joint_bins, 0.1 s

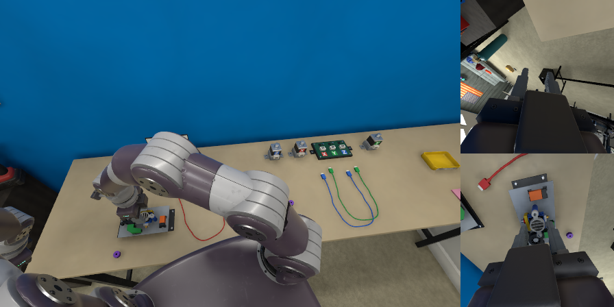R joints -50 35 27 74 0 43 154, 360 165 101, 0 1 -100, -97 25 0, 41. L joints 35 6 48 99 -80 33 -11, 308 513 150, -7 61 -79, -75 -55 -37, 37. Torso joints 783. Base. Camera 12 -25 772, 57 -22 -79, -37 -93 0

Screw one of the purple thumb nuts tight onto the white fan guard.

131 121 131 135 127 123 125 111 125 123 134 129 128 127 141 80 128 128 128 128
